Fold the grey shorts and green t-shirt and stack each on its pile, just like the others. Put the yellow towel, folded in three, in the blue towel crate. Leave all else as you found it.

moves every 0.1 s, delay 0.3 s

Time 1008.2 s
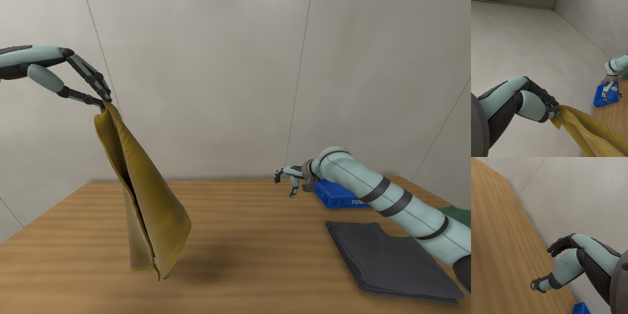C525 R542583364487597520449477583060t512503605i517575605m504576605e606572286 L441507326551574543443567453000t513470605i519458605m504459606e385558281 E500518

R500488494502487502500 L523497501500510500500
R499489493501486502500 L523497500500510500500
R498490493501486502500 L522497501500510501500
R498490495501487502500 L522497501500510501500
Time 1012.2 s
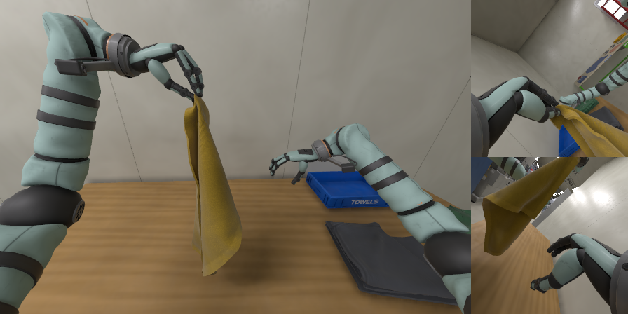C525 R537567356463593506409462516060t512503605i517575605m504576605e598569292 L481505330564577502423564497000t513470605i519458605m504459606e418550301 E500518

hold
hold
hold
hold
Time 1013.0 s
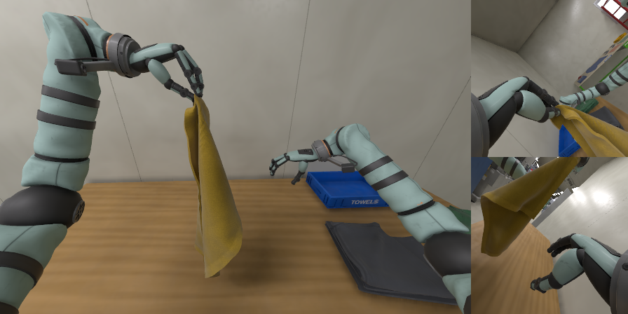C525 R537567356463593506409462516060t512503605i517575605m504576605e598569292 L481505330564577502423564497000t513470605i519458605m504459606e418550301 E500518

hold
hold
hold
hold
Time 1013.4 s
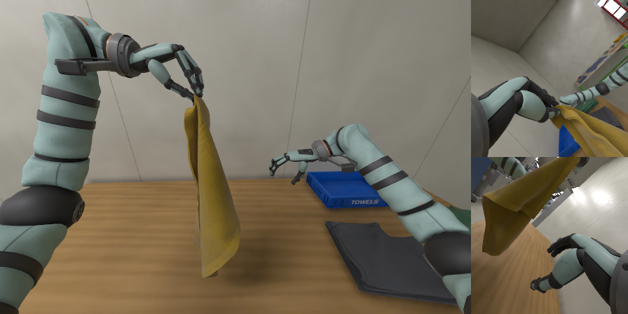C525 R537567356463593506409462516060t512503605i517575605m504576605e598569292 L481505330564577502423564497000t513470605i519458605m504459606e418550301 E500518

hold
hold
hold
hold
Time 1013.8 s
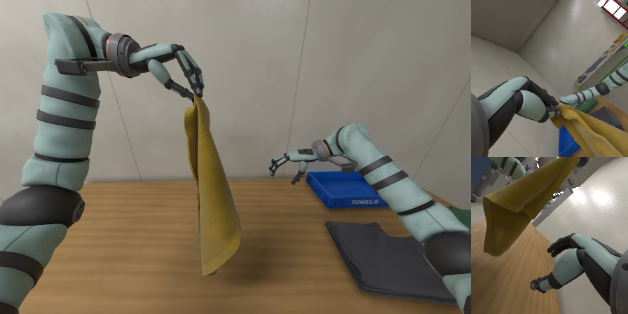C525 R537567356463593506409462516060t512503605i517575605m504576605e598569292 L481505330564577502423564497000t513470605i519458605m504459606e418550301 E500518

hold
hold
hold
hold
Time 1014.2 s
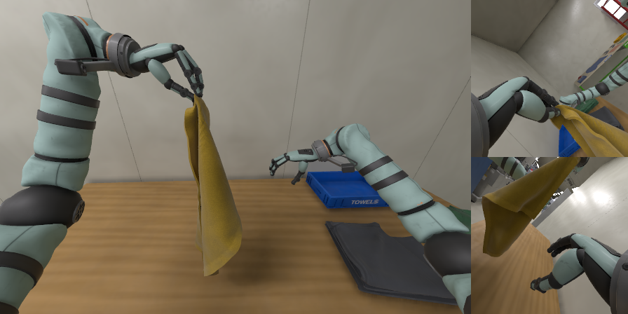C525 R537567356463593506409462516060t512503605i517575605m504576605e598569292 L481505330564577502423564497000t513470605i519458605m504459606e418550301 E500518

hold
hold
hold
hold
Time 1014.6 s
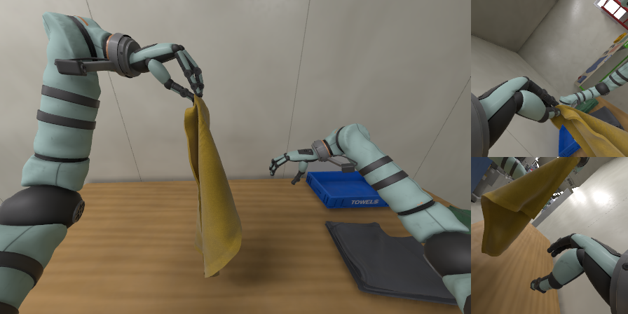C525 R537567356463593506409462516060t512503605i517575605m504576605e598569292 L481505330564577502423564497000t513470605i519458605m504459606e418550301 E500518

hold
hold
hold
hold
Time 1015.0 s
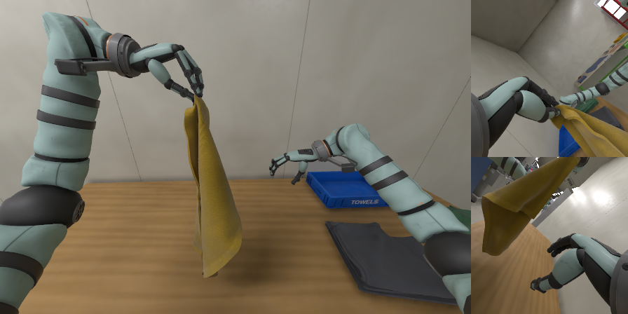C525 R537567356463593506409462516060t512503605i517575605m504576605e598569292 L481505330564577502423564497000t513470605i519458605m504459606e418550301 E500518

hold
hold
hold
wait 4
R499498498498500499500t500502500i500496500m500498500 L500498497500501500500
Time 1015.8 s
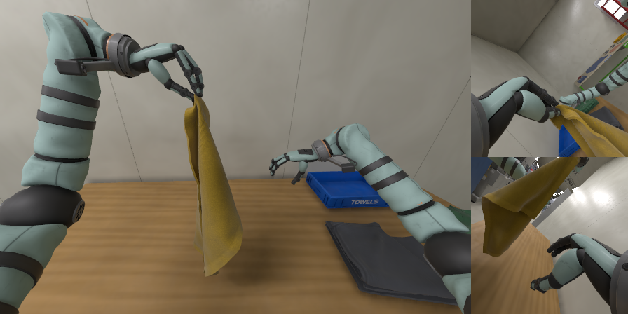C525 R537567356463593506409462516060t512503605i517575605m504576605e598569292 L481505330564577502423564497000t513470605i519458605m504459606e418550301 E500518

R499497498496500498500t500504500i500495500m500495500 L501498496500502499500
R500497498494501498500t500504500 L503499496500502499500
R500497498492501498500t500504500i500497500m500499500 L503499496500503500500
R500496497491501498500t501512499i500492500m500497499 L504498495500503500500
R499496497491501498500t500501500i500499500m500499500 L504498495501503499500
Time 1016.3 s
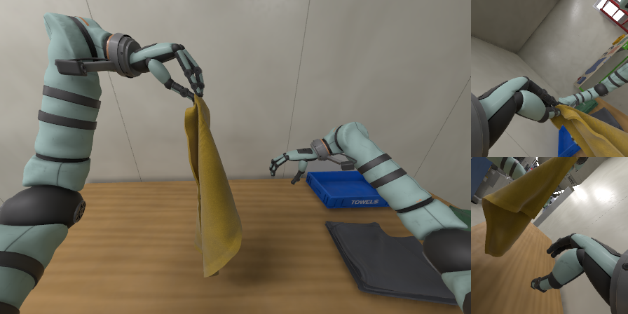C525 R537567356465593502408465518054t512505605i517572605m504573605e598568293 L482505329564576501424564498000t513470605i519458605m504459606e418550301 E500518

R500496497490501497500i500502500 L504498494501504499500
R500496496489501496500 L505498494500504499500
R499496496488502496500 L506499494500504499500e509502503
R499495496487502497500 L506499493500505499500e510502503
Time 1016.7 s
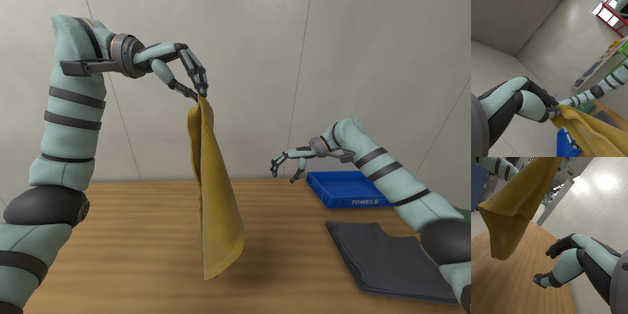C525 R537566355468594489407471524045t513512604i517567605m504570605e596564294 L484505327565576499424565502000t513470605i519458605m504459606e420550302 E500518

R500495495487501497500 L506498493500505500500e509501502
R500496494488501496500 L506498493500505500500e507501501
R500496494488502496500e486496507 L506499493500505499500
R500495494487502497500e484498507 L506498493500504499500
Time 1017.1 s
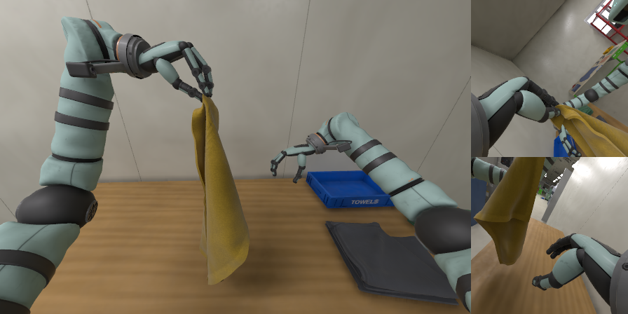C525 R537565353471592474407480530050t512508605i517570605m504571605e593559296 L486504325566575495425566506000t513470605i519458605m504459606e423550302 E500518

R499497494487501497500e484497507 L506499493500504499500
R499497494488501497500e485497506 L506499493500505499500
R499496493488502499500e485504506 L506498494500505499500
R499496492488503502500e485514506 L506498493500505499500
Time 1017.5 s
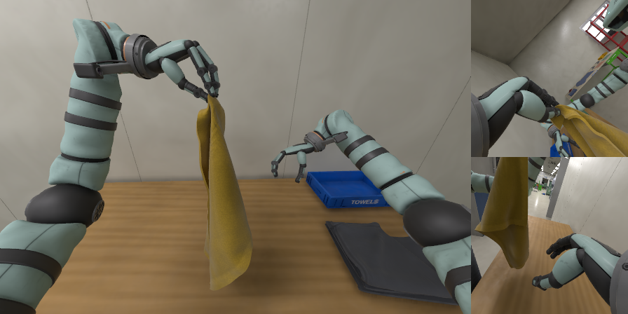C525 R537563350476586455407492535050t512508605i517570605m504571605e588556299 L489504322566575489426567512000t513470605i519458605m504459606e426550303 E500518

R498497491488503504500e485519505 L507499492500505499500
R496497491489503505500e484521504 L507498493500505499500
R494498492489504506500e489519502 L506498493499505499500
R493499491488505506500e494518500 L506499493499505499500
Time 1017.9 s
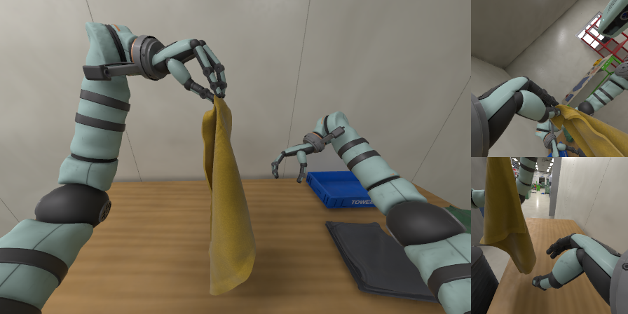C525 R537562347474576440408499539050t512508605i517570605m504571605e583559301 L492504320566574484428568518000t514470605i519458605m504459606e429551304 E500518

R491497489488504506500e494518499 L506499493500505499500
R490496488489503506500 L506498493500505499500
R489496488489503506500 L507499493500504499500
R489496488489503505500 L506499493500504499500
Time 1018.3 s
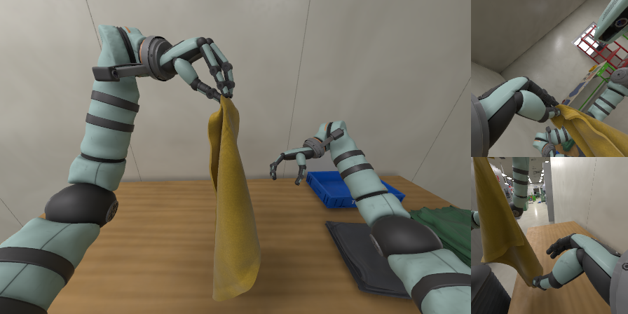C525 R534561344463561430411498546050t512508605i517570605m504571605e579569301 L495504317565573478431569523000t514470605i519458605m504459606e432551304 E500518

R489497489490503505500 L505499493499504499500
R489497490491503505500 L505498494499504499500
R490498491492503504500 L505498495500504499500
R492498491493503504500 L504499495500503499500
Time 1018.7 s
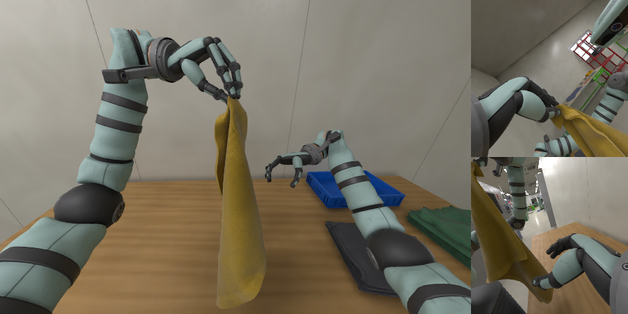C525 R530559339456547424413499549050t512508605i517570605m504571605e579577300 L498504315565572475433570527000t514470605i519458605m504459606e435551304 E500518

R493497492494502504500 L503499495500502499500
R494498493495501503500 L502498496500502500500
R496498496 L501498497
R498498498
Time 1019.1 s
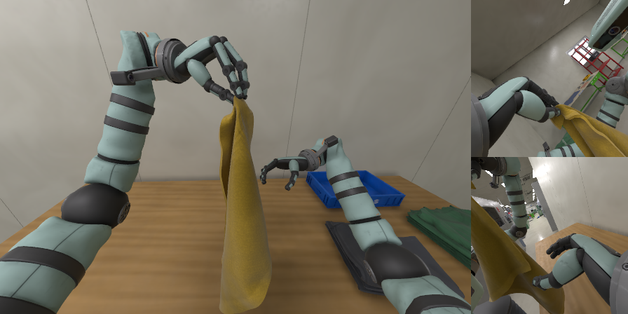C525 R525558335449533421416500554050t512508605i517570605m504571605e579584297 L500504313564571470436571530000t514470605i519458605m504459606e437552305 E500518

hold
hold
hold
hold
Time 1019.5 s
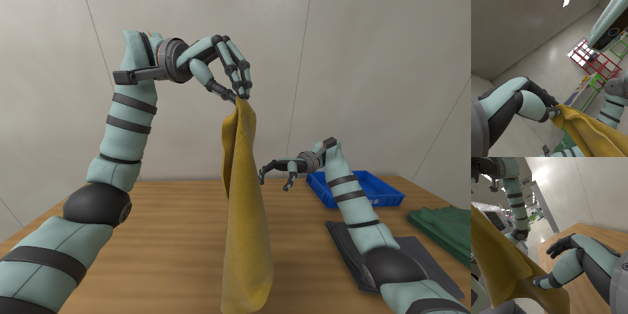C525 R524558334448530420416500554050t512508605i517570605m504571605e578586297 L501504312564571469436571531000t514470605i519458605m504459606e438551305 E500518

hold
hold
hold
hold
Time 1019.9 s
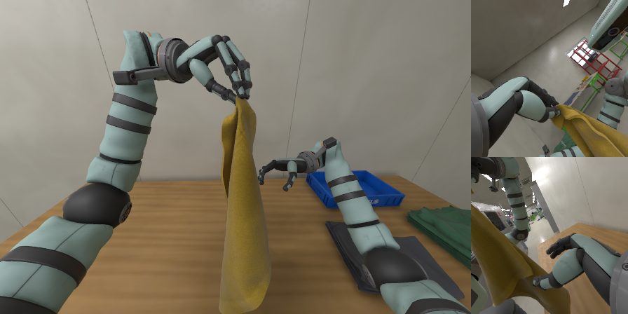C525 R524558334448530420416500554050t512508605i517570605m504571605e578586297 L501504312564571469436571531000t514470605i519458605m504459606e438551305 E500518

hold
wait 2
R499499498
hold
hold
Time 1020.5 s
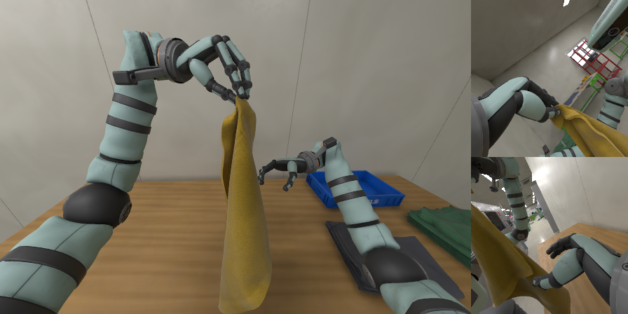C525 R524558334448530420416500554050t512508605i517570605m504571605e578586297 L501504312564571469436571531000t514470605i519458605m504459606e438551305 E500518

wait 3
R497500495t500504500i500495500m500496500
R494501491t500505500i500494500m500495500
R492502487500501500500m500495500
R490503485i500498500m500499500e494514495
R490503485t501511498i500493499m500496499e493514496
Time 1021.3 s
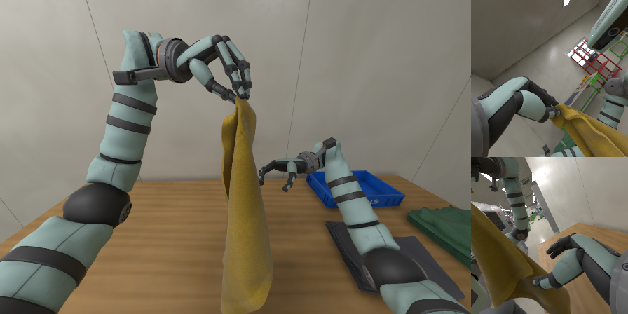C525 R523558334448530420416500554049t512509605i517570605m504570605e578587296 L501504312564571469436571531000t514470605i519458605m504459606e438551305 E500518

R490503485t500502500i500499500m500499500
R490504485t501509499i500494500m500496500
R490504484t500496501i500503501m500501501
R490504484m500501500
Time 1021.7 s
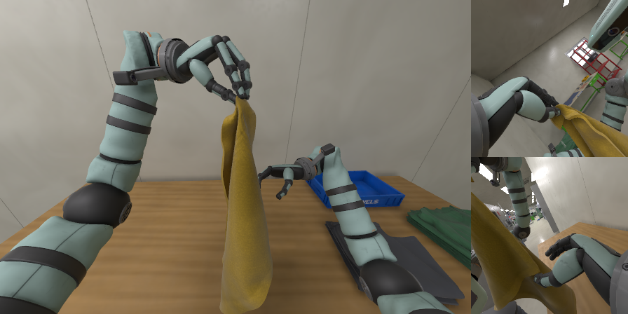C525 R519560328447530420417500555037t513515604i517564605m504565605e577593294 L501504312564571469436571531000t514470605i519458605m504459606e438551305 E500518

R490503485
R492503487
R494502490
R497501494
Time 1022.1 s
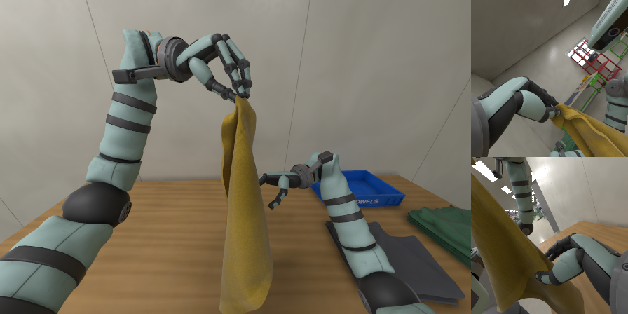C525 R515562322447530420417500555032t513518604i517562605m504564605e575599291 L501504312564571469436571531000t514470605i519458605m504459606e438551305 E500518

hold
hold
hold
hold
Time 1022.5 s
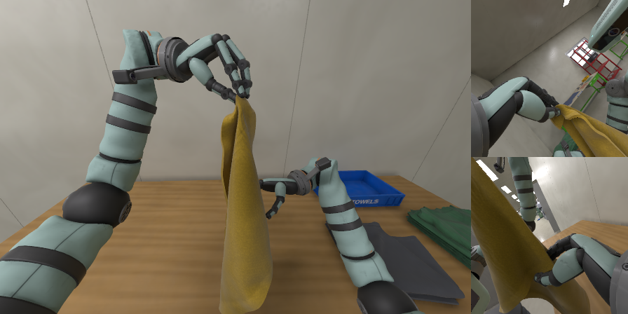C525 R512564318447530420417500555038t513514605i517564605m504565605e575602289 L501504312564571469436571531000t514470605i519458605m504459606e438551305 E500518

hold
hold
hold
hold
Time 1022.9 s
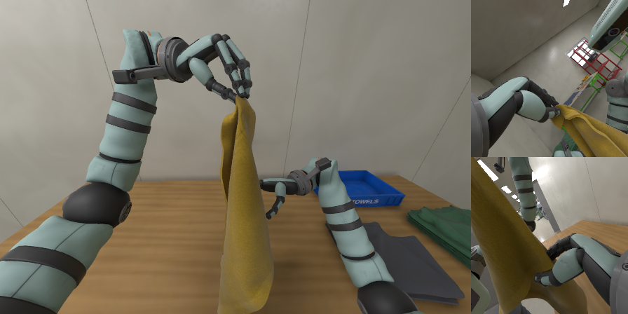C525 R512564318447529420417500555038t513514605i517564605m504565605e575602289 L501504312564571469436571531000t514470605i519458605m504459606e438551305 E500518

hold
hold
hold
hold
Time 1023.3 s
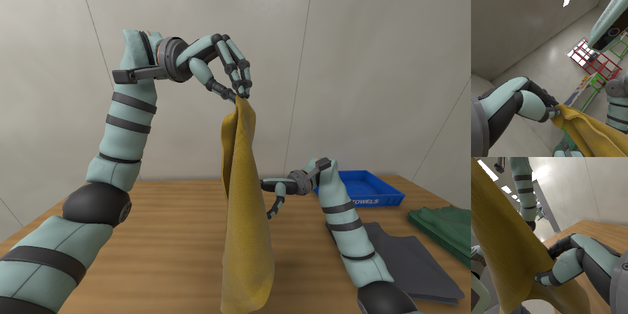C525 R512564318447529420417500555038t513514605i517564605m504565605e575602289 L501504312564571469436571531000t514470605i519458605m504459606e438551305 E500518

hold
hold
hold
hold
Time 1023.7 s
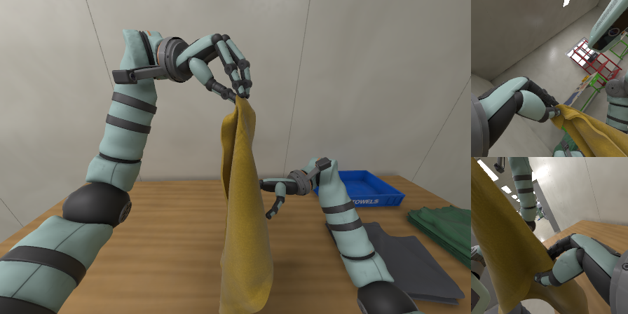C525 R512564318447529420417500555038t513514605i517564605m504565605e575602289 L501504312564571469436571531000t514470605i519458605m504459606e438551305 E500518

hold
hold
hold
hold
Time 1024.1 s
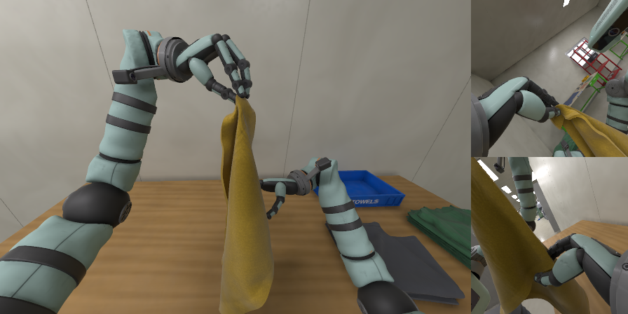C525 R512564318447529420417500555038t513514605i517564605m504565605e575602289 L501504312564571469436571531000t514470605i519458605m504459606e438551305 E500518

hold
hold
hold
hold
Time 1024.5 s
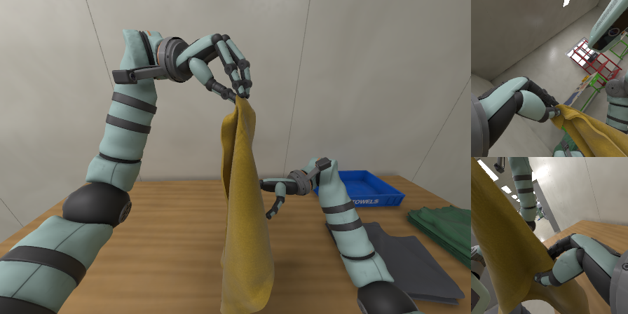C525 R512564318447529420417500555038t513514605i517564605m504565605e575602289 L501504312564571469436571531000t514470605i519458605m504459606e438551305 E500518

hold
hold
hold
hold
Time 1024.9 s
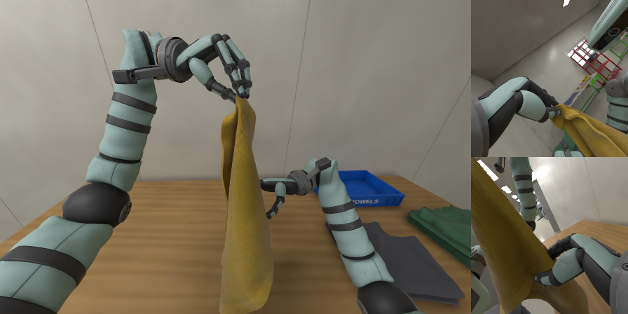C525 R512564318447529420417500555038t513514605i517564605m504565605e575602289 L501504312564571469436571531000t514470605i519458605m504459606e438551305 E500518

hold
hold
hold
hold
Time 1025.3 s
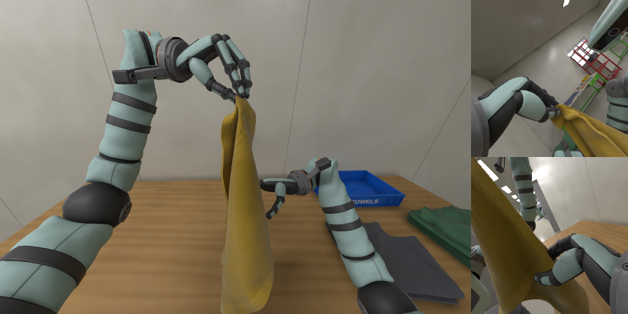C525 R512564318447529420417500555038t513514605i517564605m504565605e575602289 L501504312564571469436571531000t514470605i519458605m504459606e438551305 E500518

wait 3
Rt500504500i500497500m500498500
R499498499t500506500i500495500m500495500
Rt500506500i500494500
Rt500506500i500494500m500495500
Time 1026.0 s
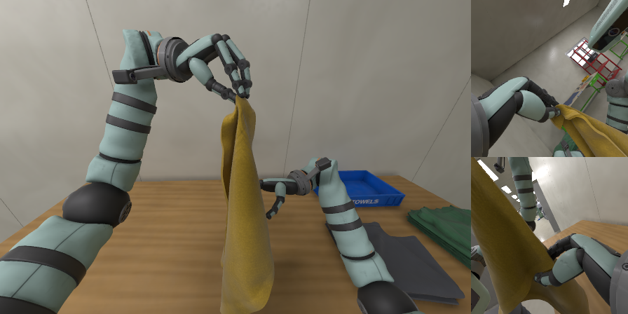C525 R512564318447529420417500555038t513514605i517564605m504565605e575602289 L501504312564571469436571531000t514470605i519458605m504459606e438551305 E500518

Rt500505500i500494500m500495500
Rt500505500i500494500m500495500
Rt500505500i500494500m500495500
Rt500505500i500494500m500495500
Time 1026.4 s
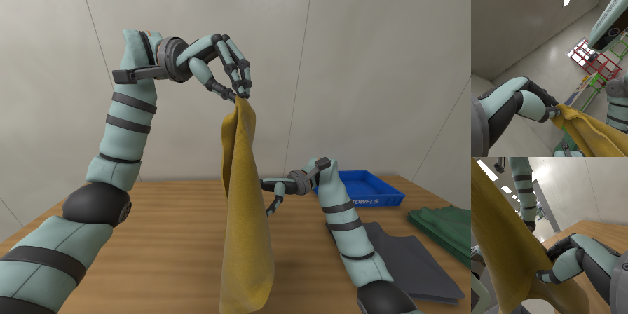C525 R512564318447529420417500555026t513521605i517558606m504560605e575602289 L501504312564571469436571531000t514470605i519458605m504459606e438551305 E500518

Rt499505500i500494500m500495500
Rt499506500i500494500m500495500
Rt500506500i500494500m500495500
Rt500506499i500493499m500495500
